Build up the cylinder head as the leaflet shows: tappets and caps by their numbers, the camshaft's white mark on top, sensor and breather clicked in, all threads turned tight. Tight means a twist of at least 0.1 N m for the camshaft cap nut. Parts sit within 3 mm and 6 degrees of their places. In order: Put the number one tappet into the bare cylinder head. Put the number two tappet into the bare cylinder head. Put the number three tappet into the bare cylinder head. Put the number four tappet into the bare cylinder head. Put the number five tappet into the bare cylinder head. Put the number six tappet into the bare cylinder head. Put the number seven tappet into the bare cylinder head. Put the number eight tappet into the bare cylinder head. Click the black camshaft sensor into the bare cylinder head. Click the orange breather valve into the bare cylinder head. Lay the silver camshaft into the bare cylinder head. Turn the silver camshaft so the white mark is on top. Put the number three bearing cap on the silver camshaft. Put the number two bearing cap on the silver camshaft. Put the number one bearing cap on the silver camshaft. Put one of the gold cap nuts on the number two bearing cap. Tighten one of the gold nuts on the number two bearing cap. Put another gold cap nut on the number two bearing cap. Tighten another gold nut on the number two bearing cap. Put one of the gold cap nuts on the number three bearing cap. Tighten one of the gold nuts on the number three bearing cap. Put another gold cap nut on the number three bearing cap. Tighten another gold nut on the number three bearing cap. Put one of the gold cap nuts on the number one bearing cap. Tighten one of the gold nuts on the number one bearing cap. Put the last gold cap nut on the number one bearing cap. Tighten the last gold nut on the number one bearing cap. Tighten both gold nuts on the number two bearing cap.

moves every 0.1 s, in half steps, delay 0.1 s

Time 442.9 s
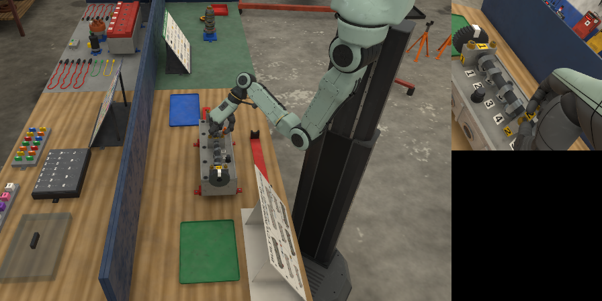C542 R497764568500600500413500451008t523537628i523576631m508553589r486548580e578726526

hold
R500500500
hold
Ri500498500
Rt500504500i501495500
R500500500500498500500
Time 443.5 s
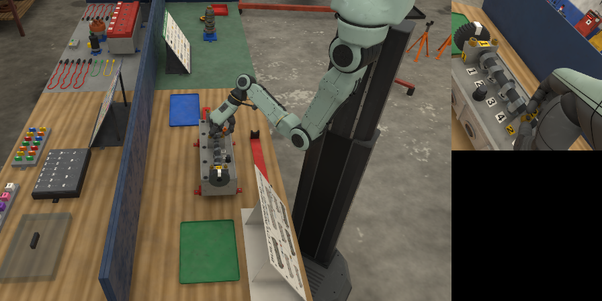C542 R497765568500600500413500451008t523537628i524575631m508553589r486548580e578726526

Ri501495500
R500500500500500500500i500495500
Rt499502500i500495500
Rt500502499i500496498
Rt501512493i502488492m500500497r500501497
R503500501500504500500t503521488i505480486m501500496r500500496
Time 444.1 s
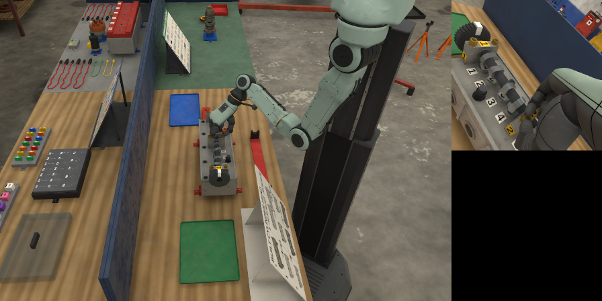C542 R497765568500600500413500450001t522541629i524569631m507553589r486548580e578726526

R501500504500520500500t503523486i505478484
R501500504500536500500t504524486i506476484m500500496r500500497
R501500508501544502500m500500496r500500497
R502500510501546502500r500500497
